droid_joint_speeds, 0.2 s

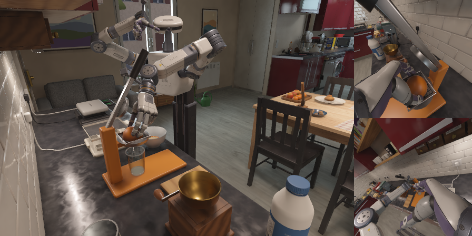R joints 117 17 -48 123 -105 88 -33, 310 110 529, 5 92 -38, 99 -9 -8, 96, tips 15 -12 123, 21 106 124, 4 106 125, -13 107 122, -28 104 102. L joints -48 135 33 90 69 -53 128, 692 399 202, 47 -18 -86, -40 -92 -2, 64, tips 15 -7 125, 24 -85 126, 7 -86 126, -10 -43 56, -22 -42 51. Torso joints 719. Base. Camera 1092 946 516, -70 -60 -39, -64 77 -3

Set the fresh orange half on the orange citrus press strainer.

[0.01, -0.01, 0.00, 0.00, 0.00, 0.00, 0.01, 0.00, 0.000, 0.000, 0.000, 0.000, 0.000, 0.000, 0.000, 0.000, 0.000, 0.000, 0.000, 0.000, 0.000, 0.000, 0.000, 0.27, -0.15, -0.04, 0.21, 0.04, -0.13, -0.10, 0.22, -0.002, 0.014, 0.000, 0.000, -0.021, 0.000, 0.000, -0.016, 0.000, 0.001, -0.003, 0.021, 0.002, 0.013, 0.014, 0.000, 0.000, 0.000, 0.00]
